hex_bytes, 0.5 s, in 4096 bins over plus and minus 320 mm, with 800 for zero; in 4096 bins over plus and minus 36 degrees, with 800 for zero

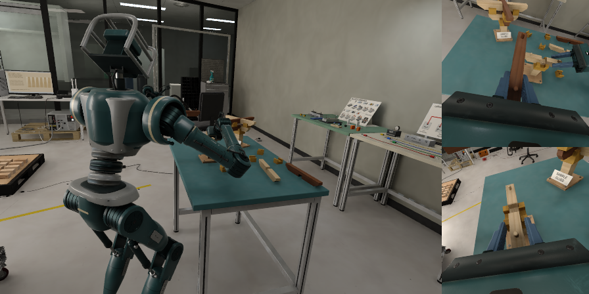R -23 375 1383, -24 55 80, 96 0 29, 38. L -241 268 1504, 77 59 23, 29 0 -96, 23. Base. Camera 1325, 2 30 95, 100 -5 0

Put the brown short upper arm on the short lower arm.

8C19AA6F472E7E08886A18819AF9BA800800800FFF800800800
